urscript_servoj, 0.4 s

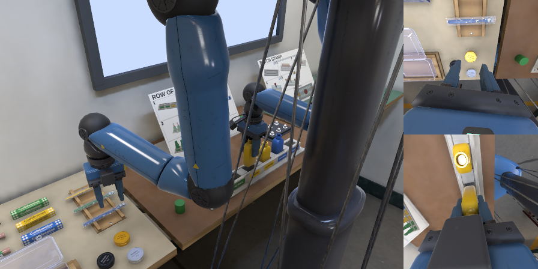R joints -4 -28 125 0 -97 94, 262 -202 116, 0 0 -100, -100 0 0, 34. L joints 20 -13 120 0 -107 147, 334 308 149, 0 0 -100, -22 -97 0, 45. Torso joints 831. Base. Camera -326 531 710, 66 -57 -49, -66 -75 -2
servoj([-0.0725, -0.4868, 2.1795, 0.0008, -1.6930, 1.6457]) # right
rq_move(163) # right
servoj([0.3505, -0.2259, 2.0970, 0.0005, -1.8662, 2.5657]) # left
rq_move(133) # left
set_torso([0.831])
set_base([0.000, 0.000, 0.0000])

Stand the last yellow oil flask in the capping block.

servoj([-0.0805, -0.4898, 2.1069, 0.0003, -1.6178, 1.6617]) # right
rq_move(190) # right
set_base([0.000, 0.000, 0.0002])
